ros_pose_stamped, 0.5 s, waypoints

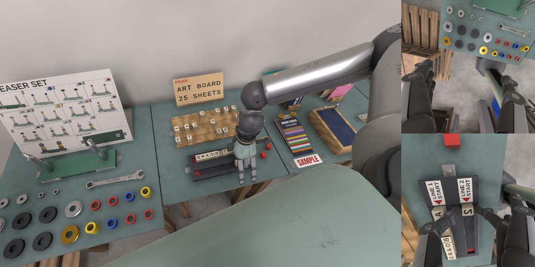R 342 -284 862, -8 0 -100, -99 15 8, 25, tips 0 -22 145, 23 82 144, 0 20 147, -23 80 144. L 347 444 1177, 0 0 -100, 0 -100 0, 126, tips 0 76 145, 23 -74 147, 0 -74 147, -23 -74 147. Base. Head -23 56. Camera 119 -27 1509, 51 -22 -83, -39 -92 0
right_pose: {position: {x: 0.3419, y: -0.2838, z: 0.8621}, orientation: {x: 0.650, y: -0.759, z: -0.027, w: 0.029}}
right_gripper: {position: 0.0249}
right_thumb: {thumb_x: 0.0000, thumb_y: -0.0222, thumb_z: 0.1447}
right_index: {index_x: 0.0230, index_y: 0.0823, index_z: 0.1435}
right_middle: {middle_x: 0.0000, middle_y: 0.0204, middle_z: 0.1467}
right_ring: {ring_x: -0.0230, ring_y: 0.0797, ring_z: 0.1440}
left_pose: {position: {x: 0.3473, y: 0.4438, z: 1.1766}, orientation: {x: 1.000, y: -0.001, z: -0.002, w: 0.001}}
left_gripper: {position: 0.1261}
left_thumb: {thumb_x: 0.0000, thumb_y: 0.0757, thumb_z: 0.1449}
left_index: {index_x: 0.0230, index_y: -0.0741, index_z: 0.1465}
left_middle: {middle_x: 0.0000, middle_y: -0.0741, middle_z: 0.1465}
left_ring: {ring_x: -0.0230, ring_y: -0.0741, ring_z: 0.1465}
base: {forward: 0.0000, left: 0.0000, turn_left: 0.000}
head: {pan: -0.402, tilt: 0.978}

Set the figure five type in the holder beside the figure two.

right_pose: {position: {x: 0.3623, y: -0.2870, z: 0.8821}, orientation: {x: 0.652, y: -0.757, z: -0.029, w: 0.030}}
right_gripper: {position: 0.0445}
right_thumb: {thumb_x: 0.0000, thumb_y: -0.0324, thumb_z: 0.1446}
right_index: {index_x: 0.0230, index_y: 0.1003, index_z: 0.1315}
right_middle: {middle_x: 0.0000, middle_y: 0.0293, middle_z: 0.1466}
right_ring: {ring_x: -0.0230, ring_y: 0.0997, ring_z: 0.1317}
left_pose: {position: {x: 0.3474, y: 0.4440, z: 1.1769}, orientation: {x: 1.000, y: -0.001, z: -0.001, w: 0.001}}
base: {forward: 0.0001, left: 0.0003, turn_left: 0.001}
head: {pan: -0.400, tilt: 0.977}
